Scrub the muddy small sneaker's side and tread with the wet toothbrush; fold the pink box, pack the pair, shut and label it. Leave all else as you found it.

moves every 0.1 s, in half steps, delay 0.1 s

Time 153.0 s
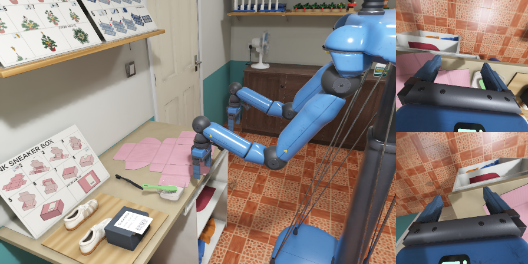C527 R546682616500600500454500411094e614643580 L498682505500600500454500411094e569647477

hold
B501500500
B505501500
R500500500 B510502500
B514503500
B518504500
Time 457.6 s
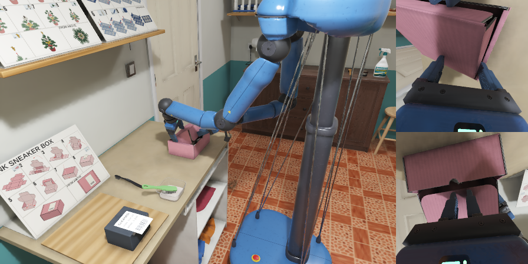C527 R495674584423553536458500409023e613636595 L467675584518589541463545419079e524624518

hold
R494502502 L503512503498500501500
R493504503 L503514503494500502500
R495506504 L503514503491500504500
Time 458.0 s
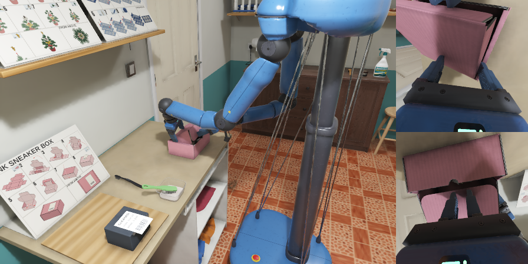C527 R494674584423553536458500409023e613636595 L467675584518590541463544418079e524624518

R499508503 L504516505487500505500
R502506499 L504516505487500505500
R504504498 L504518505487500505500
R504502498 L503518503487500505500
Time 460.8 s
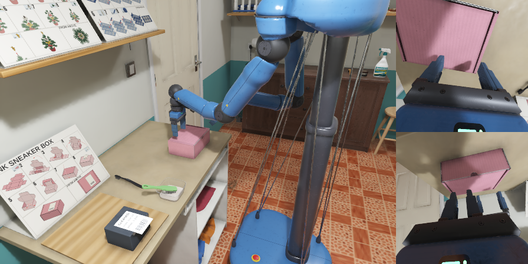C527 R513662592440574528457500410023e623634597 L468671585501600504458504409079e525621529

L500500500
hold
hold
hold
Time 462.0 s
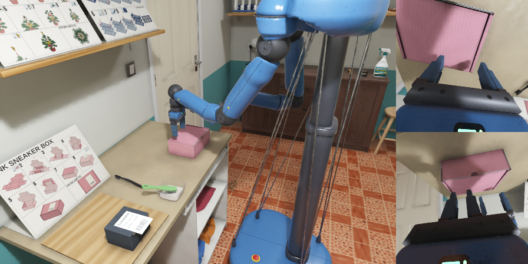C527 R512662593440575527460502408023e623634597 L467671581500600509461508408077e526623526

R469490515510482483497 L499504379530480505496
R468490516510478483500 L499506373529476503500
R467492518510476483500 L499506373526472500496
R465492521510474483497 L497506373524468501500
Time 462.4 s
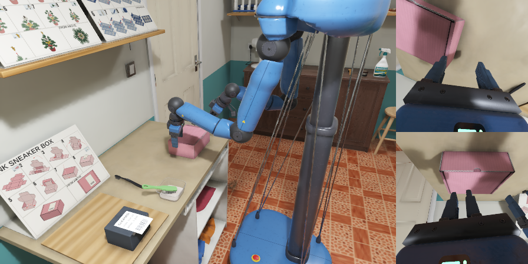C527 R505660596446581525476513404020e613636593 L467671554494595531476529407064e539632506

R465490521508472484496 L497504373524466501495
R467490518508472484500 L496504372524462501500
R468490516508470484500 L495504370522460501496
R468490516508468484500 L495506370523458503500
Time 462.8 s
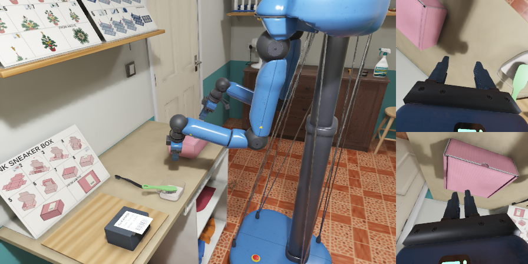C527 R497658601452586519499521402016e601636592 L466672526483587546501546411055e553635495

R467490518506468484497 L493504370524456505495
R467490518505466485500 L492504369522456506500
R467490518505464485500 L492504367520454507496
R466490517505462485500 L492504367521456509500
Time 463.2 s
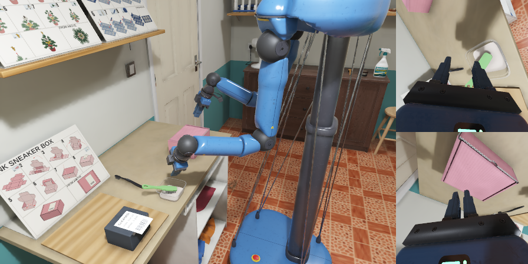C527 R489656605459591511527524407013e589634593 L464673496463577552526562426046e560636494

R466490517502460484497 L491504365520456511495
R468490516500460485500 L490504363521458513500
R468490516500458485500 L492504362521460513496
R469490515498458486500 L492502362519462514500
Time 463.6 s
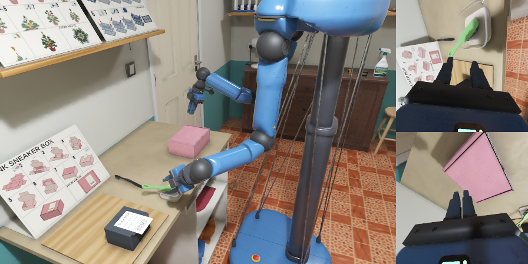C527 R482654608468595501557520421010e575630597 L463673467440564548540576449037e558636492

R469488515496458486500 L492502362520464516495
R470488517496458484500 L492502362520466516500
R471490514494458485503 L494502366519468514500
R479492511493466488503 L495502391515476511500
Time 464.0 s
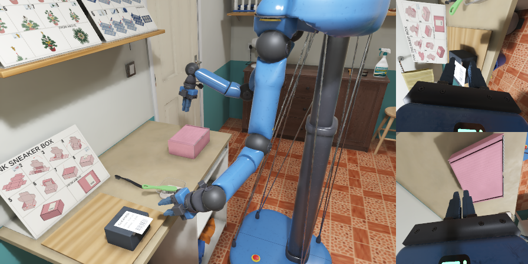C527 R475652612481598489582510444010e561623602 L461673436422549539541587473032e552634481

R486494508494476492503 L497500421511484506500
R493496505496488495503 L498500460505492502500
R501498502499498498495 L500498489503496501497
L500498500
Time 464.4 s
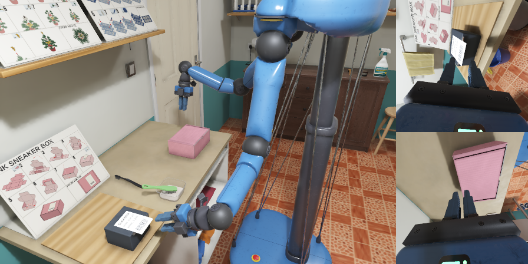C527 R472651613489598483590502457013e553617605 L461674422416542534539591484032e548632470

R500500500500500500500
hold
hold
hold
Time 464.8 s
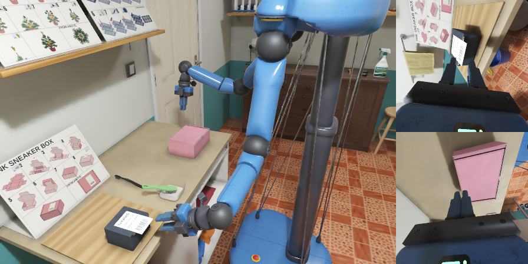C527 R472651613489598483590502457006e553617605 L461674422416542534539591485029e548632470

hold
hold
L483516507
L465532515
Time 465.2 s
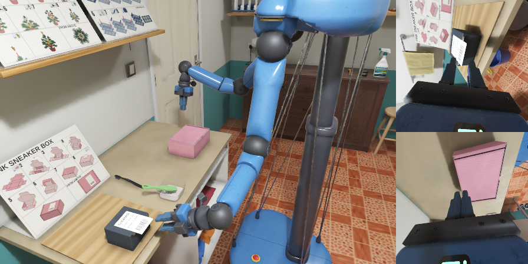C527 R472651613489598483590502457006e553617605 L460674422416542534539591485029e548632470

L456528519
L453518518
L457510516
L467504514
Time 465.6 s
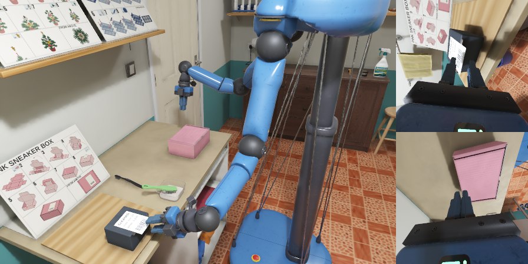C527 R472651613489598483590502457006e553617605 L450680426416542534539591485029e544630469

L482502510
L494498502
hold
L502500499500500500471
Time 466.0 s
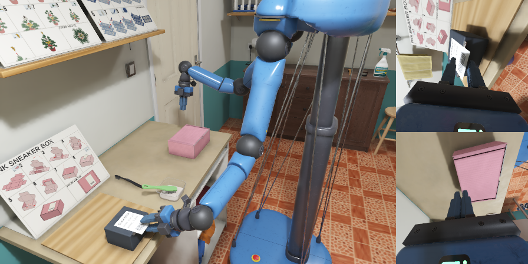C527 R472651613489598483590502457006e553617605 L446680428416542534539591485029e542630468

hold
L500500500
hold
hold
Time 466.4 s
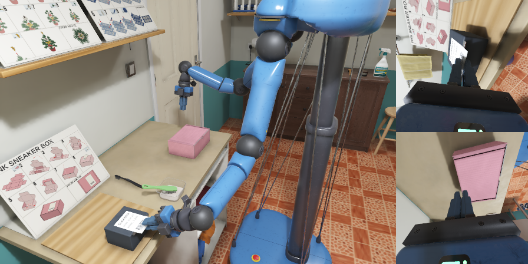C527 R472651613489598483590502457006e553617605 L446680428416542534539591485003e542630468

hold
hold
hold
L504502498498500496500
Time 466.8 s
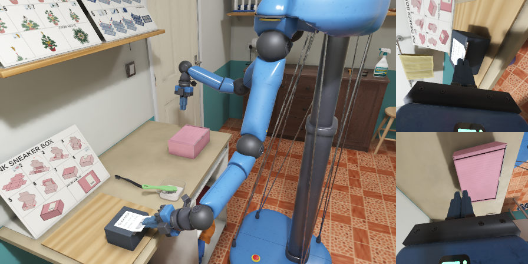C527 R472651613489598483590503457006e553617605 L446679428415541534538591485001e542630468

L504496498
L506488498
L510476498
L514462496
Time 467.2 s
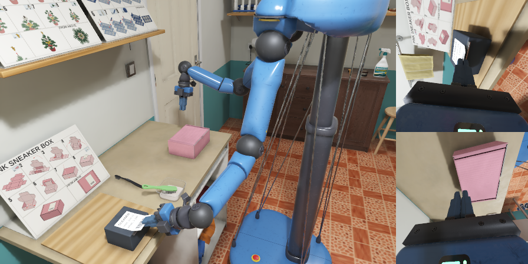C527 R472651613489598483590502457006e553617605 L447677427416542534539591484000e542630469

L514456496
L515452494
L515448494
L511442495
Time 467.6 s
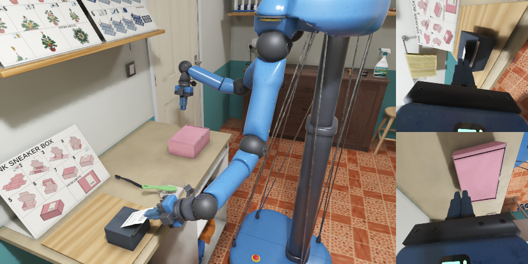C527 R472651613489598483590503457006e553617605 L450667426416543533540590484000e545631471

L507436501
L501438532498498494500
L493446570496494486500
L491468602494490481500
